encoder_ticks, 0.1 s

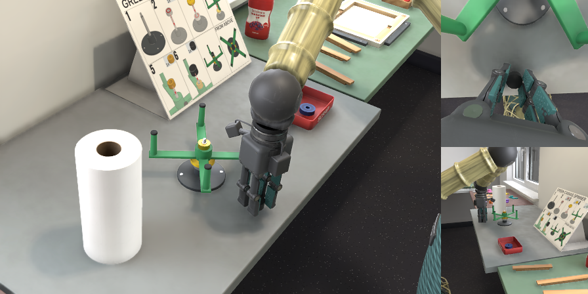R joints 122 26 65 128 -71 -66 -60, 513 22 40, 0 0 -100, -48 -88 0, 28. Torso joints 401. Camera 299 802 779, 28 -74 -62, -90 -42 9
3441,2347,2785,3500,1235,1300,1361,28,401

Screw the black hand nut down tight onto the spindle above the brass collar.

3438,2374,2828,3472,1263,1244,1164,21,402
